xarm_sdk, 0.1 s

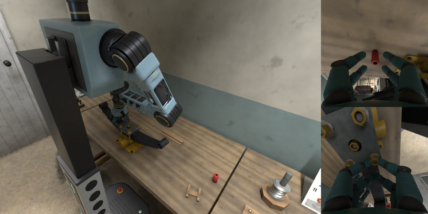R 185 63 151, 5 24 -97, -97 24 1, 10, tips 18 -13 129, 19 14 130, -19 5 127, -19 -4 127. L 284 209 69, -29 -5 -96, 17 -99 0, 36, tips 19 26 131, 19 -26 131, -19 -26 131, -19 25 131. Base. Camera -245 -627 740, 64 56 -52, 66 -75 2
right.set_servo_cartesian([184.7, 63.3, 150.6, 179.6, 14.2, -103.9])
right.set_gripper_position(77)
right.move_thumb(17.8, -12.8, 129.5)
right.move_index(18.6, 13.5, 130.2)
right.move_middle(-18.6, 5.4, 127.2)
right.move_ring(-18.6, -4.2, 127.1)
left.set_servo_cartesian([284.1, 209.4, 69.1, -179.9, 17.2, 9.9])
left.set_gripper_position(275)
left.move_thumb(18.6, 26.2, 131.4)
left.move_index(18.6, -26.1, 130.8)
left.move_middle(-18.6, -25.6, 130.9)
left.move_ring(-18.6, 25.4, 130.6)
base.move(0.0, 0.0, 0.0)

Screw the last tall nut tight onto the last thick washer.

right.set_servo_cartesian([187.8, 62.3, 151.3, 180.1, 14.1, -115.3])
right.set_gripper_position(0)
right.move_thumb(18.3, 11.8, 115.8)
right.move_index(18.6, -23.5, 105.2)
right.move_middle(-18.6, -22.5, 107.1)
right.move_ring(-18.6, 23.6, 106.3)
left.set_servo_cartesian([284.1, 209.3, 69.1, -179.9, 17.2, 9.9])
left.move_thumb(18.6, 26.1, 131.4)
left.move_index(18.6, -26.3, 130.6)
left.move_middle(-18.6, -25.7, 131.3)
left.move_ring(-18.6, 25.0, 130.3)
base.move(0.0, -0.2, 0.0)
